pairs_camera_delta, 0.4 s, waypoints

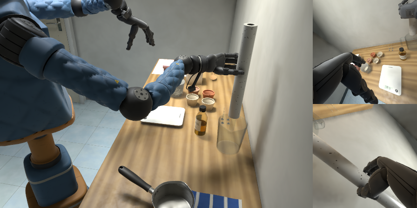R 314 -128 895, 90 24 -38, 44 -45 77, 38, tips 17 17 124, 26 72 125, 6 72 125, -15 71 121. L -70 -263 1073, 0 85 53, -83 29 -47, 96, tips 17 13 122, 29 -106 123, 6 -107 125, -18 -107 121. Camera 1641, 0 -85 -53

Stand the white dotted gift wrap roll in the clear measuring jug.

R: position x=+1 y=+96 z=+56 rotation rx=-0.5 ry=-0.1 rz=+0.1 grip=-15 thumb thumb_x=+1 thumb_y=+21 thumb_z=-4 index index_x=-1 index_y=-11 index_z=-3 middle middle_x=+0 middle_y=-6 middle_z=-2 ring ring_x=+0 ring_y=-4 ring_z=+0 | L: position x=+0 y=+0 z=+0 rotation rx=+0.0 ry=+0.0 rz=-0.1
